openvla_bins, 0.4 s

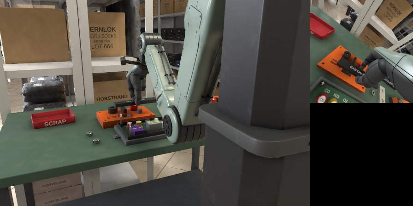R -80 -14 1016, 1 96 27, -39 -25 89, 13, tips 19 33 149, 21 77 150, 8 54 76, -13 52 67. Base. Camera 367, 0 -96 -28

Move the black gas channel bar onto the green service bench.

90 115 190 128 128 128 0 128 128 128 128 128 128 128 128 128 128 128 128 128 128 128
